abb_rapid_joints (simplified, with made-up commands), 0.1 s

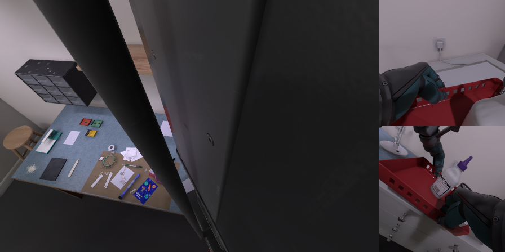R joints 90 42 -88 105 78 -53 15, 557 -47 117, 8 2 -100, 62 78 6, 0, tips 15 40 124, 21 52 126, 5 52 124, -13 52 121. L joints 50 33 -46 111 17 -99 105, 614 161 120, 41 -32 -86, -62 -79 -1, 0, tips 15 -38 124, 21 -50 125, 5 -51 123, -13 -50 120. Torso joints 251. Base. Camera -93 -55 1181, 18 55 -82, 89 -44 -10
T_ROB_R: MoveAbsJ [89.8,41.6,-88.0,104.7,78.1,-52.8,14.8], v10, fine, tool0;
T_ROB_R: g_MoveTo 0.0;
T_ROB_R: Set_thumb [14.5,40.1,124.0];
T_ROB_R: Set_index [21.4,51.7,125.9];
T_ROB_R: Set_middle [4.9,52.4,124.4];
T_ROB_R: Set_ring [-12.6,52.4,120.9];
T_ROB_L: MoveAbsJ [50.0,32.7,-45.6,111.4,17.0,-99.4,105.5], v10, fine, tool0;
T_ROB_L: g_MoveTo 0.0;
T_ROB_L: Set_thumb [15.3,-38.3,124.1];
T_ROB_L: Set_index [20.7,-50.3,124.7];
T_ROB_L: Set_middle [4.6,-50.6,123.4];
T_ROB_L: Set_ring [-12.9,-50.1,120.5];
Set_torso [250.7];
Set_base [0.0,0.0,0.0];

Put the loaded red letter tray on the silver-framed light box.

T_ROB_R: MoveAbsJ [89.5,39.6,-87.5,100.5,79.4,-52.7,11.9], v200, fine, tool0;
T_ROB_R: Set_thumb [15.9,71.2,108.0];
T_ROB_R: Set_index [18.5,28.9,115.0];
T_ROB_R: Set_middle [5.0,45.2,120.4];
T_ROB_R: Set_ring [-11.2,47.4,118.5];
T_ROB_L: MoveAbsJ [51.3,31.5,-45.4,107.7,16.9,-97.7,104.3], v150, fine, tool0;
T_ROB_L: g_MoveTo 0.4;
T_ROB_L: Set_thumb [18.9,-71.1,108.0];
T_ROB_L: Set_index [19.0,-32.0,114.9];
T_ROB_L: Set_middle [4.9,-43.8,119.6];
T_ROB_L: Set_ring [-11.5,-43.5,116.9];
Set_base [-0.2,0.1,0.0];
